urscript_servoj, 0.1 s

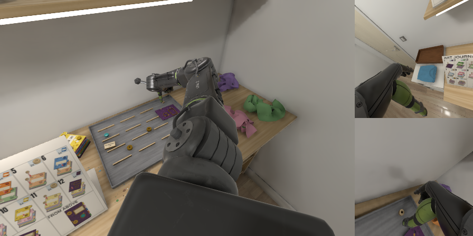R joints 44 83 -75 63 42 -57 103, 316 -800 58, -1 -21 -98, -7 -97 21, 51, tips 16 2 125, 15 93 127, 6 44 75, -10 40 66, -22 39 59. L joints 126 43 -82 87 89 -98 43, 497 221 524, 0 0 -100, -100 0 0, 96, tips 15 12 123, 21 -106 124, 4 -106 125, -13 -107 122, -28 -104 102. Torso joints 448. Base. Head -75 45. Camera 43 -81 620, 18 -69 -70, -97 -26 0
servoj([0.7641, 1.4532, -1.3069, 1.0960, 0.7333, -0.9896, 1.7950]) # right
rq_move(118) # right
set_thumb([0.016, 0.002, 0.125]) # right
set_index([0.015, 0.093, 0.127]) # right
set_middle([0.006, 0.044, 0.075]) # right
set_ring([-0.010, 0.040, 0.066]) # right
set_little([-0.022, 0.039, 0.059]) # right
servoj([2.2024, 0.7567, -1.4228, 1.5139, 1.5535, -1.7084, 0.7566]) # left
rq_move(0) # left
set_thumb([0.015, 0.012, 0.123]) # left
set_index([0.021, -0.106, 0.124]) # left
set_middle([0.004, -0.106, 0.125]) # left
set_ring([-0.013, -0.107, 0.122]) # left
set_little([-0.028, -0.104, 0.102]) # left
set_torso([0.448])
set_base([0.000, 0.000, 0.0000])
set_head([-1.3092, 0.7794])

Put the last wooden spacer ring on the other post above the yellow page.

rq_move(73) # right
set_thumb([0.015, -0.011, 0.123]) # right
set_index([0.015, 0.105, 0.124]) # right
set_little([-0.021, 0.039, 0.059]) # right
set_base([0.000, 0.000, 0.0001])
